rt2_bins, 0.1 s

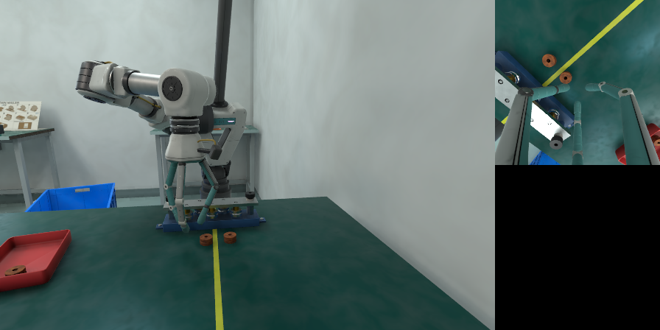R 725 -260 60, 0 -1 -100, 10 -100 1, 38, tips 0 -25 199, 22 13 200, -22 13 200. Base. Camera 1295 -349 329, -90 37 -24, 38 93 0

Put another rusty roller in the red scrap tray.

0 128 134 125 129 129 137 200 128 128 128 128 128 128 128 128 128 128 128 128
